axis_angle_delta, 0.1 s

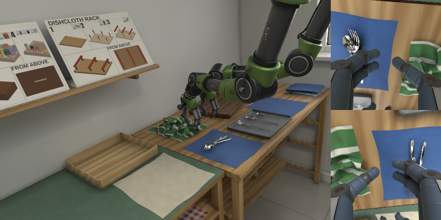R 601 -74 115, -3 0 -100, -100 0 3, 21, tips 0 -19 146, 12 18 147, -12 18 147. L 602 66 115, -2 0 -100, 100 0 -2, 20, tips 0 19 146, 12 -18 147, -12 -18 147. Base. Camera -179 923 635, 70 -62 -35, -69 -71 -12

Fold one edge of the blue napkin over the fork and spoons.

right position: 0.1 0.0 -3.3; gripper: 2.1; thumb: 0.0 0.0 0.0; index: 0.0 0.0 0.0; middle: 0.0 0.0 0.0
left position: 0.0 0.0 -3.3; gripper: 2.0; thumb: 0.0 0.0 0.0; index: 0.0 0.0 0.0; middle: 0.0 0.0 0.0
base: 0.0 0.0 0.0
